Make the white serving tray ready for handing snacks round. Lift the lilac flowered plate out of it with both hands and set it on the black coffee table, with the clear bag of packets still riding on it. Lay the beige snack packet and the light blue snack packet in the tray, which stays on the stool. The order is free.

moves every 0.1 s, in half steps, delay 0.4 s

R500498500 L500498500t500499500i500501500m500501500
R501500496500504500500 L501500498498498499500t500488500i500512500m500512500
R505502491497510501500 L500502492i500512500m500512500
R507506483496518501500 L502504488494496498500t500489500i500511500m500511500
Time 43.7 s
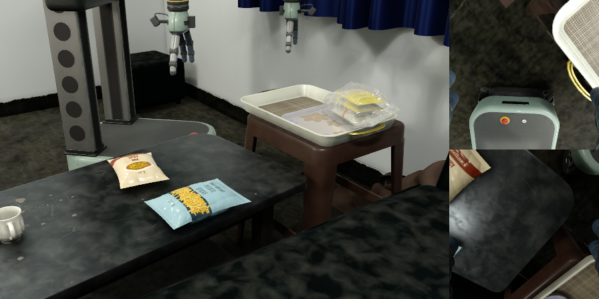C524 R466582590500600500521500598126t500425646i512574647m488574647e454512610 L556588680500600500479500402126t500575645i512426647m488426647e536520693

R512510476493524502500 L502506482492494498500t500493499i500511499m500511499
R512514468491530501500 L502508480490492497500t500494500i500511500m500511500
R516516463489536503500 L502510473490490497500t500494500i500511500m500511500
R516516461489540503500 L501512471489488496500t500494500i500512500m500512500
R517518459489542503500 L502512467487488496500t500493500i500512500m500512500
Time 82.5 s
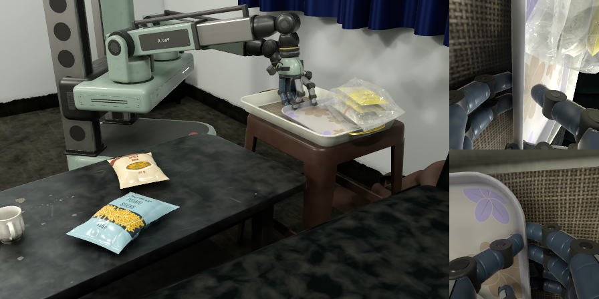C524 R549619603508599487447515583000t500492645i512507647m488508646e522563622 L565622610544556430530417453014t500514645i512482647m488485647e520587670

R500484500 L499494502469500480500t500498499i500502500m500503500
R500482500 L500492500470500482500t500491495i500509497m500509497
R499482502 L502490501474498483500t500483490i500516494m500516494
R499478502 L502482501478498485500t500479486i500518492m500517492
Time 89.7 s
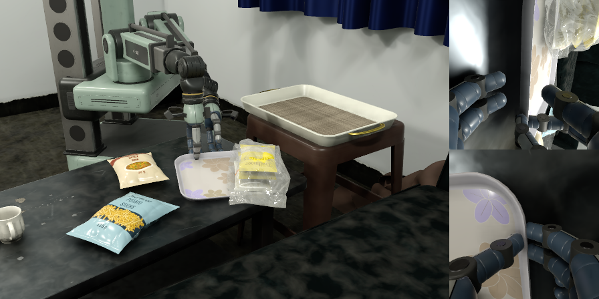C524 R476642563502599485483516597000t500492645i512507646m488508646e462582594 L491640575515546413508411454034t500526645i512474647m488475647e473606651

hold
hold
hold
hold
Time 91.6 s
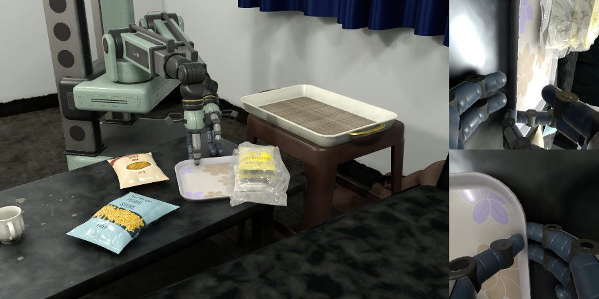C524 R476646564502599484483516597000t500493645i512507647m488508646e462585595 L491640575515546413508411454034t500526645i512475647m488475647e473607651

Rt500489499i500511499m500510499 L523396522532498506500
R502494501t500476500i500521499m500522500 L531388535534496506500
R502478501t500469500i500529499m500529500 L542394555529492507500
R502458501t500464501i500536500m500536501 L548408574522490505500
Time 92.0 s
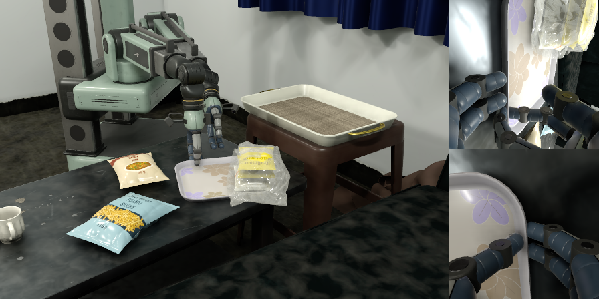C524 R476647563502599485483516597001t500491645i512509648m488510647e462585594 L492635575514552416509415448034t500526645i512475647m488475647e474599650

R500432500t500463500i500538500m500535500 L554424590513488504500
R496416499502504501500t500468500i500536500m500532500 L557436601510486503500
R485414495504516501500t500480500 L560442604505484504500
R474426490506528502500i500512499m500512499 L559446606506484502500
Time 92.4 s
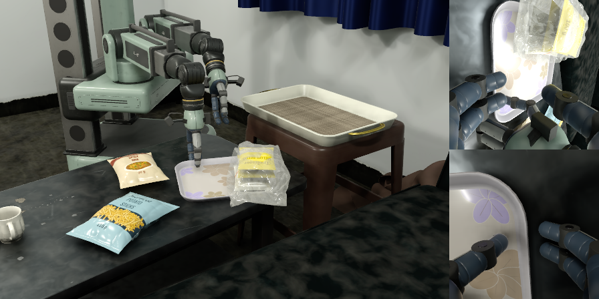C524 R476646563502599485483515597040t500470646i512527647m488528647e462585594 L497617581514568428513426434034t500526645i512475647m488475647e479577648

R463450484508538502500t500494499m500506499 L559452606504484501500
R457472483510542503500t500495499 L560458609506486502500
R455486482510544503500t500498499m500502500 L564468612505484504500
R455490482510544503500 L564476612505484504500
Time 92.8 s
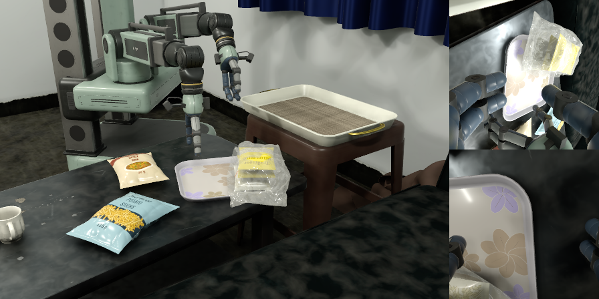C524 R475633563502599486486515598122t500430646i512571647m488568647e462575594 L507605598518573434520431430034t500526645i512475647m488475647e484565660

R456490480510544503500 L563482614506484502500
R455492482510544503500 L565488614506484502500
R455492482510544503500 L565490614506484502500
R455494482510544503500 L565494614506484502500
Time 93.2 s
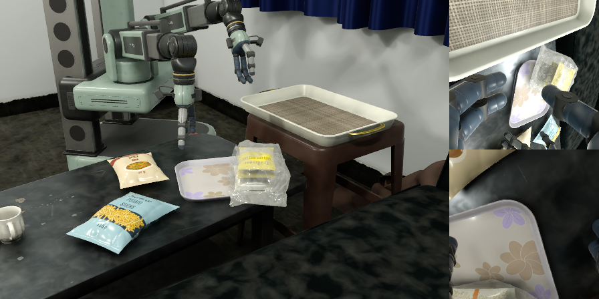C524 R468627560498600491510509599126t500424646i512574647m488574646e458569588 L517598617523575438528434430034t500526645i512475647m488475647e490558675

R455496482511544505500 L565494614506484502500
R455498482509544505500 L565494614506484502500
R455500482508544507500 L565492614506482502500
R455500482508544507500 L565492614506482502500
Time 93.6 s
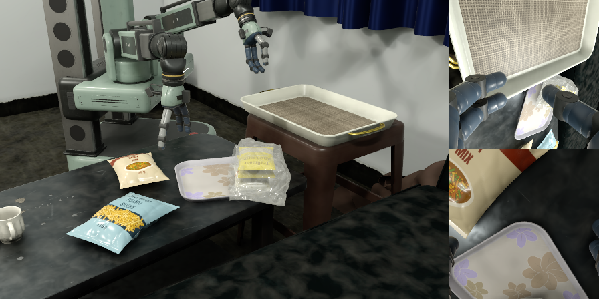C524 R460625557495600498536504593126t500425645i512574647m488574647e454568582 L529595637527577442535436432034t500526645i512475647m488475647e496555689

R456502480508544507500 L565492614506482502500
R456502480508544507500 L564494612506484502500
R453502481508544507500 L558494604506486502500
R455502482508542507500 L551494591503488503500
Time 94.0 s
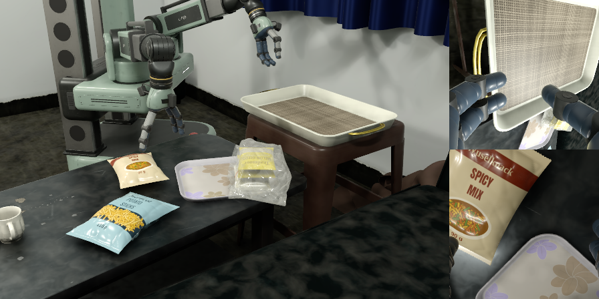C524 R452625554493600505559500581126t500425645i512574647m488574647e449568575 L540595656532579447542439434034t500526645i512475647m488475647e502554703

R459502483508540507500 L541494576504490501500
R465502485508534507500 L532496558502490501500
R470502489506528506500 L520498536502494501500
R478500491505522506500
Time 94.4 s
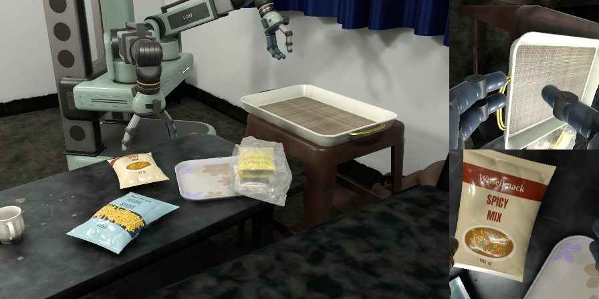C524 R444626551491599513578499562126t500425645i512574647m488574647e443569567 L552594676536581453550441436034t500526645i512475647m488475647e509552716

R485500495501514503500
R492498498
hold
hold
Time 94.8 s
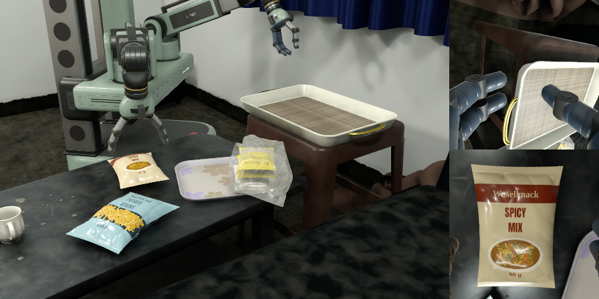C524 R438627548491598520590499543126t500425645i512574647m488574647e438570561 L558593687537582456554442438034t500526645i512475647m488475647e513551723

hold
hold
hold
hold
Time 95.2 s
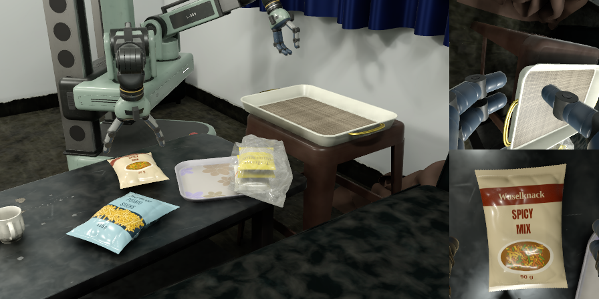C524 R436627548492597521593500538126t500425645i512574647m488574647e436570559 L558593687537582456554443438034t500526645i512475647m488475647e514551723

hold
hold
hold
hold
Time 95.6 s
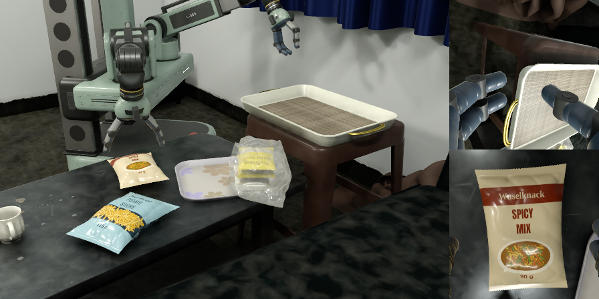C524 R436627548492597521593500538126t500425645i512574647m488574647e436570559 L558593687537582456554443438034t500526645i512475647m488475647e514551723

hold
hold
hold
hold
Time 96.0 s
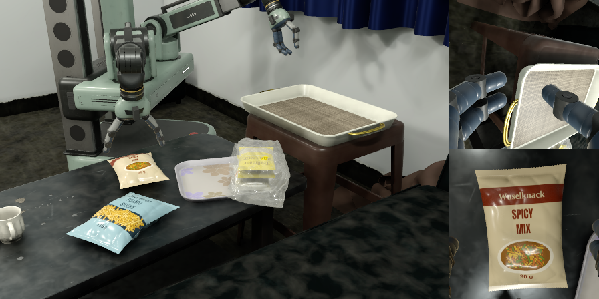C524 R436627548492597521593500538126t500425645i512574647m488574647e436570559 L558593687537582456554443438034t500526645i512475647m488475647e514551723

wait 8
R500512500
R500528500
R500548500
R498558499
R498564499
R499562497
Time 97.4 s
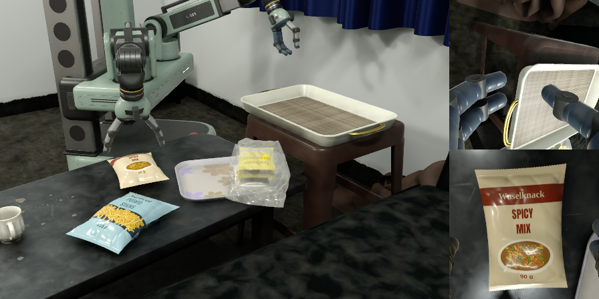C524 R436627548492597521593500538126t500425645i512574647m488574647e436570559 L558593687537582456554443438034t500526645i512475647m488475647e514551723

R499554497
R499544497
R500526500
hold
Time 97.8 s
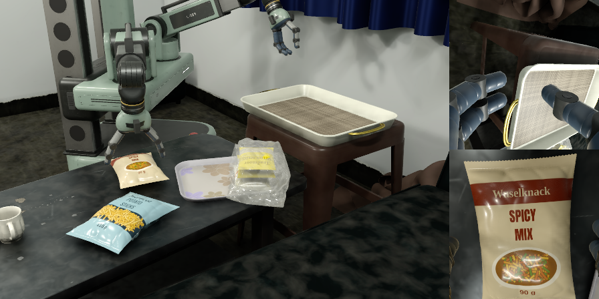C524 R436637547491597521593500538126t500425645i512574647m488574647e436578559 L558593687537582456554443438034t500526645i512475647m488475647e514551723

hold
hold
hold
hold
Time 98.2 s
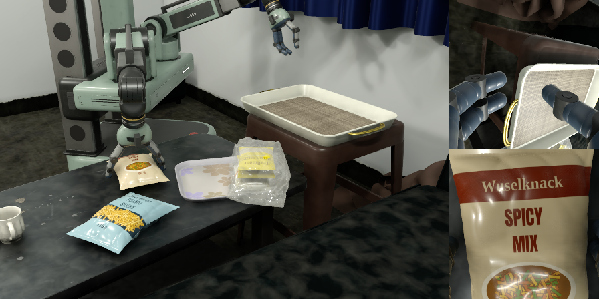C524 R435645547491597521593500538126t500425645i512574647m488574647e436585559 L558593687537582456554443438034t500526645i512475647m488475647e514551723

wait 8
Rt500503500i500499499m500498499
Rt500502500i500496501m500495501
Rt500503501i500493502m500492502
Rt500504501i500491502m500490502
Rt500504501
Ri500494500m500493500
Rt500503500i500494500m500493500
Rt500504500i500494500m500493500
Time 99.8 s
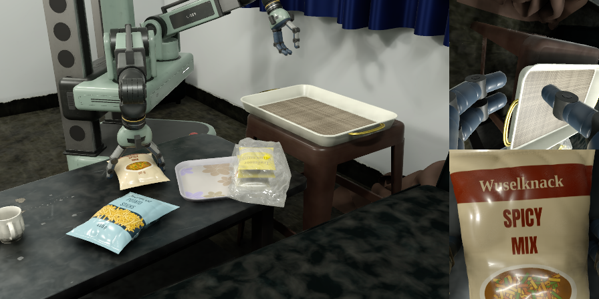C524 R435646547492597521593500538125t500428646i512571647m488570647e436586559 L558593687537582456554443438034t500526645i512475647m488475647e514551723

Rt500504500i500493500m500493500
Rt500506501i500493500m500493500
Rt500506500i500494499m500494499
Rt500507500i500494499m500494499
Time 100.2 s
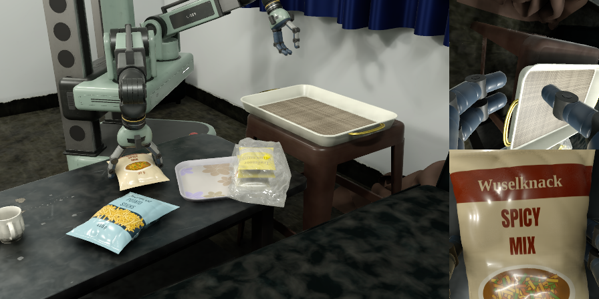C524 R435646547492597521593500538111t500432647i512562648m488560648e436586559 L558593687537582456554443438034t500526645i512475647m488475647e514551723

Rt500506500i500494499m500494499
Rt500507500i500493499
Rt500507499
Rt500508499
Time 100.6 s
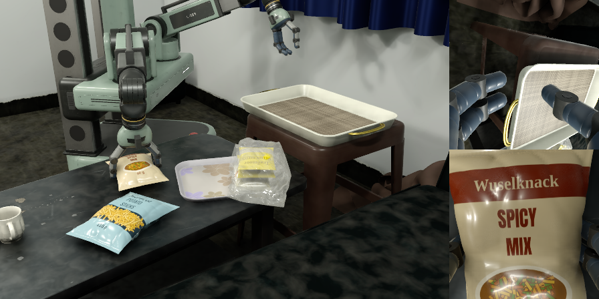C524 R435646547491597521593500538098t500438647i512554648m488552648e436586559 L558593687537582456554443438034t500526645i512475647m488475647e514551723

Rt500508499
hold
hold
hold
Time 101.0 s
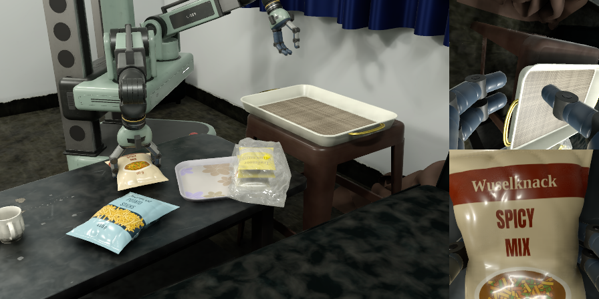C524 R435646547491597521593500538086t500445647i512548647m488548647e436586559 L558593687537582456554443438034t500526645i512475647m488475647e514551723

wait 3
R500484500
R500470500
R500452500
R499440502
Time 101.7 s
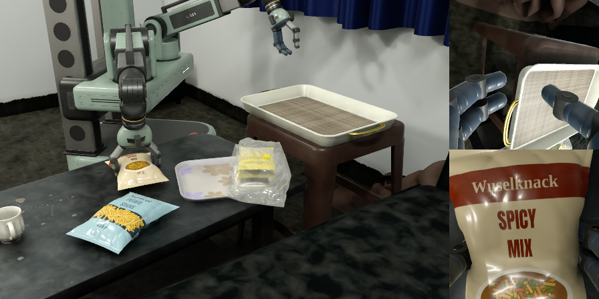C524 R435646547491597521593500538080t500450646i512548647m488548647e436586559 L558593687537582456554443438034t500526645i512475647m488475647e514551723

R500428500
R500420500
R500420500
R500428500
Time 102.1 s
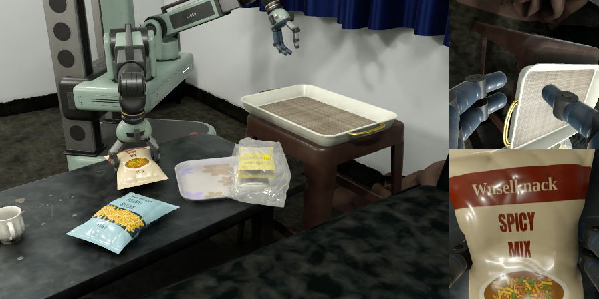C524 R435641547492597521593500538080t500450646i512548647m488548647e436582559 L558593687537582456554443438034t500526645i512475647m488475647e514551723

R502452501
R502474501
hold
hold
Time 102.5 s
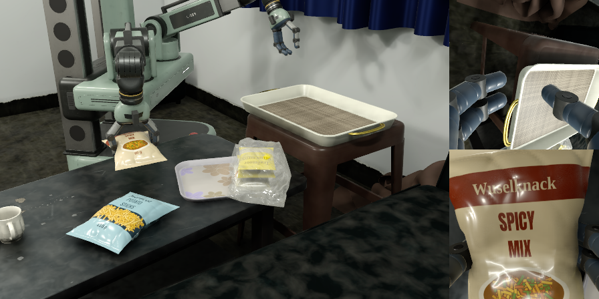C524 R435628547492597521593500538080t500450646i512548647m488548647e436572559 L558593687537582456554443438034t500526645i512475647m488475647e514551723

hold
R499498502
hold
hold
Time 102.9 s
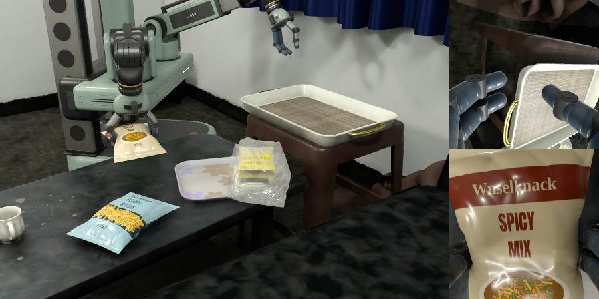C524 R435623547492597521593500538080t500450646i512548647m488548647e436567559 L558593687537582456554443438034t500526645i512475647m488475647e514551723

hold
hold
R500478500
R501456498
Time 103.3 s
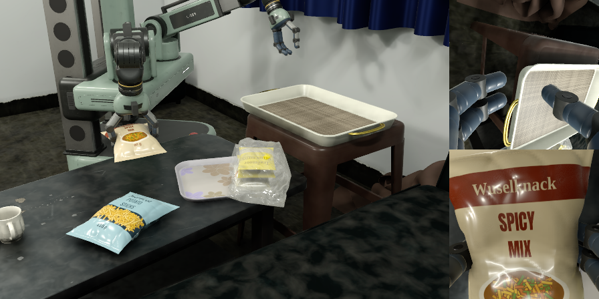C524 R435623547492597521593500538080t500451646i512548647m488548647e436567559 L558593687537582456554443438034t500526645i512475647m488475647e514551723

R503430490496500499500
R510416482490500499500
R537410482485508495500
R567416494483516493500
R596440515488526492500
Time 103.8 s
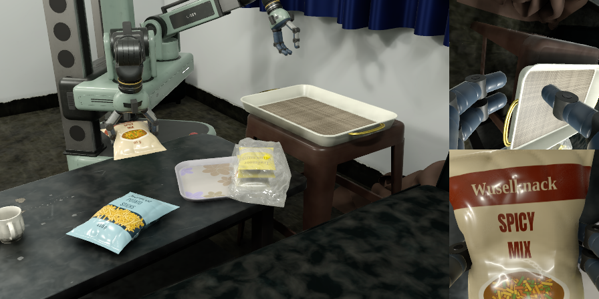C524 R435620547492597521593500538080t500451646i512548647m488548647e436565559 L558593687537582456554443438034t500526645i512475647m488475647e514551723

R613466535494532492500
R621484550500534494500
R623492557502536492500
R624494553500536494500
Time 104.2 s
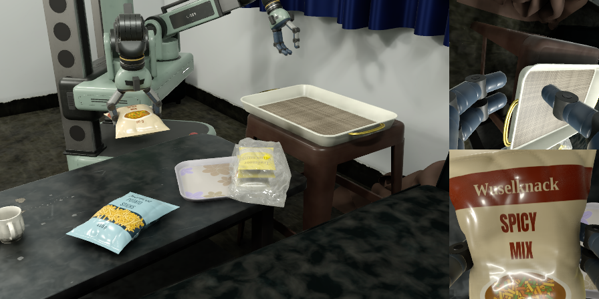C524 R441606544494599514594501534080t500451646i512548647m488548647e439552559 L558593687537582456554443438034t500526645i512475647m488475647e514551723

R626494547498536493500
R629496542494536492500
R630496538492536491500
R631498536490538493500
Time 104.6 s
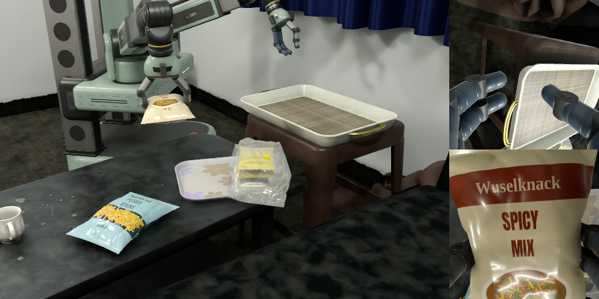C524 R461602551501599512599498515080t500451646i512548647m488548647e453548566 L558593687537582456554443438034t500526645i512475647m488475647e514551723

R630498534492538493500
R629498536494538492500
R630498538499536491500
R629496542505536491500
